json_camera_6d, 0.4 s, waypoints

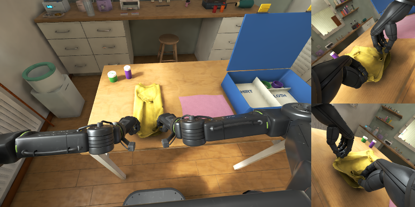R 24 107 556, -19 57 80, -41 -79 46, 0, tips 14 38 102, 17 50 106, 4 49 105, -11 44 102, -23 45 91. L -82 116 550, 18 55 81, -27 82 -50, 0, tips 13 -39 101, 19 -49 105, 4 -47 104, -11 -44 102, -23 -46 92. Base. Camera 541, 0 -62 -79
{"right": {"position": [0.024, 0.107, 0.556], "rotation": [-0.892, 0.235, -0.385, -0.408, -0.786, 0.465], "gripper": 0.000, "thumb": [0.014, 0.038, 0.102], "index": [0.017, 0.050, 0.106], "middle": [0.004, 0.049, 0.105], "ring": [-0.011, 0.044, 0.102], "little": [-0.023, 0.045, 0.091]}, "left": {"position": [-0.082, 0.116, 0.550], "rotation": [0.946, 0.126, -0.299, -0.267, 0.825, -0.498], "gripper": 0.000, "thumb": [0.013, -0.039, 0.101], "index": [0.019, -0.049, 0.105], "middle": [0.004, -0.047, 0.104], "ring": [-0.011, -0.044, 0.102], "little": [-0.023, -0.046, 0.092]}, "base": [0.000, 0.000, 0.000]}

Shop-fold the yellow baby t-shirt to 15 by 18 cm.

{"right": {"position": [0.018, -0.010, 0.545], "rotation": [-0.900, 0.228, -0.372, -0.412, -0.727, 0.549], "gripper": 0.000, "thumb": [0.015, 0.051, 0.096], "index": [0.017, 0.038, 0.101], "middle": [0.004, 0.044, 0.103], "ring": [-0.011, 0.044, 0.102], "little": [-0.023, 0.045, 0.091]}, "left": {"position": [-0.087, -0.001, 0.539], "rotation": [0.951, 0.115, -0.287, -0.270, 0.763, -0.588], "gripper": 0.000, "thumb": [0.015, -0.050, 0.096], "index": [0.017, -0.039, 0.101], "middle": [0.004, -0.045, 0.103], "ring": [-0.011, -0.044, 0.102], "little": [-0.023, -0.046, 0.092]}, "base": [0.000, 0.000, 0.000]}
